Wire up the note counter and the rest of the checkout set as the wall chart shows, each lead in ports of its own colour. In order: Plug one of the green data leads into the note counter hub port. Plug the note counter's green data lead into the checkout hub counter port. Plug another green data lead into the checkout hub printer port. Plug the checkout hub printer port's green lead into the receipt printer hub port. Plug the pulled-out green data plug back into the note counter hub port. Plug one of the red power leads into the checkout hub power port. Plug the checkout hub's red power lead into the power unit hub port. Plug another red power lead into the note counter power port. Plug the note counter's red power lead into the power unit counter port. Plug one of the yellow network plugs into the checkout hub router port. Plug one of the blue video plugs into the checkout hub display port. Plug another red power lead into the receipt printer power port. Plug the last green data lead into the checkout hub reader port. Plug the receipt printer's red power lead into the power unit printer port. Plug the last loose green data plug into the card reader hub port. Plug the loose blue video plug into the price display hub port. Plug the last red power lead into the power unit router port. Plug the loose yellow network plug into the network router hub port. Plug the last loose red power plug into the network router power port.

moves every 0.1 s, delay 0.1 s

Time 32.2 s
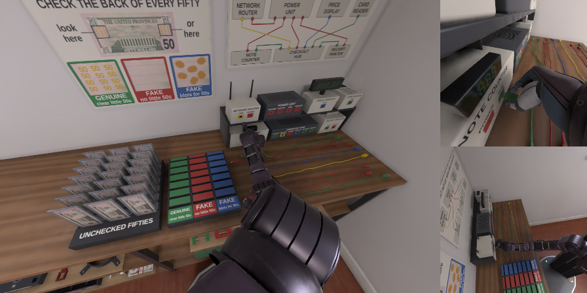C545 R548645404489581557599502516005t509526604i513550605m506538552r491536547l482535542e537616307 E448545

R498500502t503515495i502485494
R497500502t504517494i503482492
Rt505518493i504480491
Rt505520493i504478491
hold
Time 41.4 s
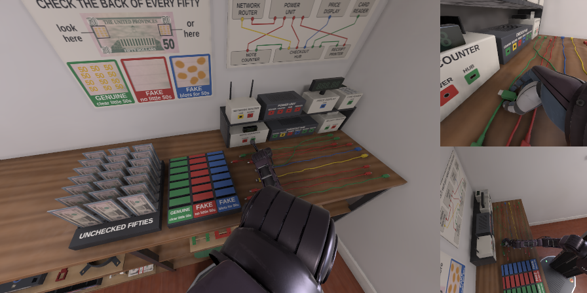C545 R554654389478576561594499535013t512521604i513556605m506537562r492533555l482532550e549622286 E448545

Rt500504500i500495500
Rt500504500i500494500
Rt500504500i501494500
Rt500504500
Rt500504499i501494498
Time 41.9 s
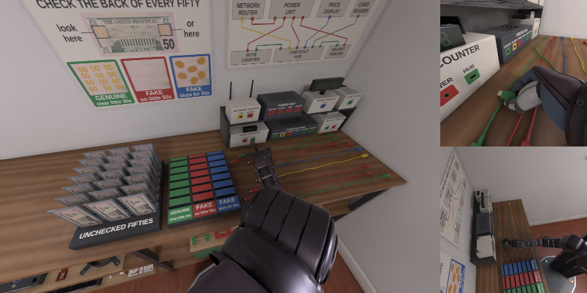C545 R554654389478576561594499535006t513525605i513550606m506537562r492533555l482532550e549622286 E448545

Rt501512496i502487495m500500498r500501498l501500498
Rt502520493i503481491m500500497r500500497
Rt502521492
Rt503521492i502480491m500500497r500500498l501500498
Rt503520493m500500497r500500498l501500498
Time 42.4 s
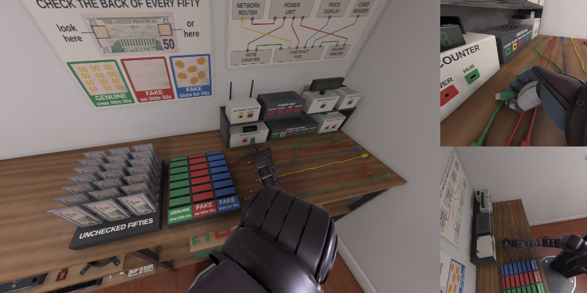C545 R554654389478576561594499535001t509528603i522547605m506537559r492534553l483532548e549622286 E448545

Rr500500498
Ri502479490m500500497r500500498l500500498
hold
Rt505520493m500500498r500500498l500500498
Rm500500498r500500498
hold
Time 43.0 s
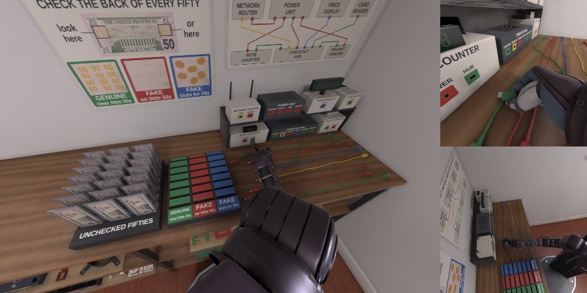C545 R555654389478576561594500535004t510526604i513549605m506537555r492533550l482533545e549622286 E448545

R499495500e504497502
R499486500500501500500m500501499r500501499l500501499e506496503
R498475500500503500500
R495469500500506500500
R490476506500508500500
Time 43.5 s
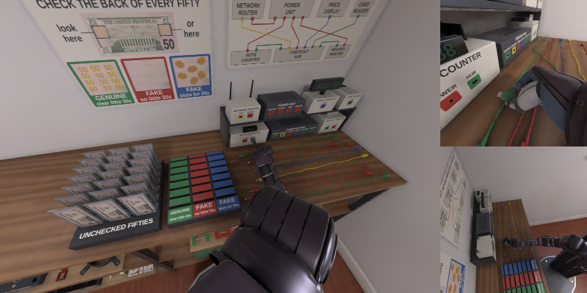C545 R554647389479576561595500532004t511526604i513549605m506538553r492534548l482533544e550621288 E448545

R486494515500509499500
R487506520500507499500t503521492i504480491r499501499l500501499
R491508518
R496505512
hold
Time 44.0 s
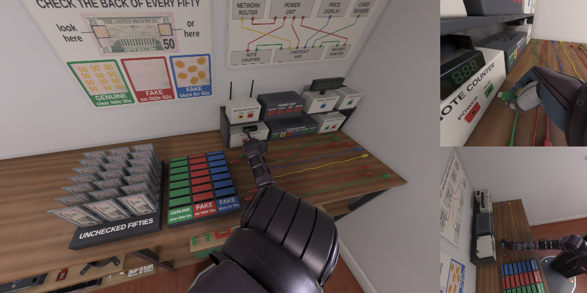C545 R550645397487577563598499522004t510526604i513549605m506538553r491535547l482534543e542621297 E448545

R499500500
hold
hold
R499500501500503503500
R500500502499507505500
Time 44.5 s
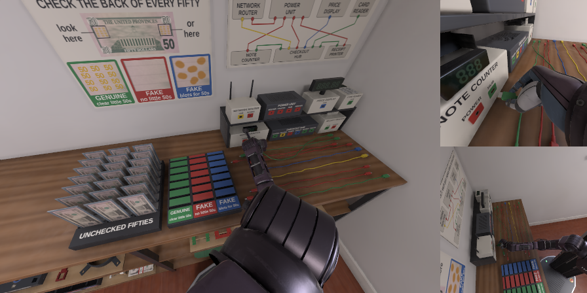C545 R549646398486576563598501520004t510526604i513549605m506538553r491535547l482535543e541620298 E448545

R499500502499509505500
R499500502499508504500
R499499501500505503500e498497506
R500499500
hold
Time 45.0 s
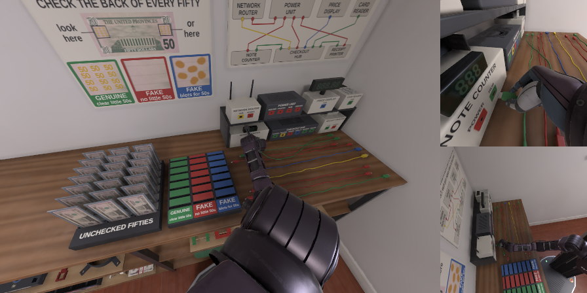C545 R549646399488576564599507510004t510526604i513549605m506538553r491535547l482535543e538620301 E448545

hold
R498494501
R496490503
R496492504
R498497505
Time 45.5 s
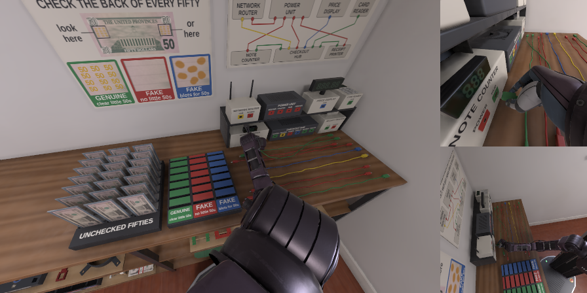C545 R548644400488576564599507510004t510526604i513549605m506538553r491535547l482535543e537619303 E448545

R499499505
R499499504
R498500502
R499500502
R499502501
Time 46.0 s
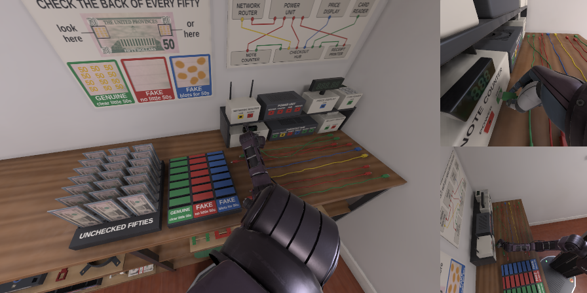C545 R548644402488576564599507510004t509527604i513549605m506538553r491535547l482535543e537618305 E448545

R500503501
R500504501t507520493r500501500l500501500
R500504501
R500504501
R500504501
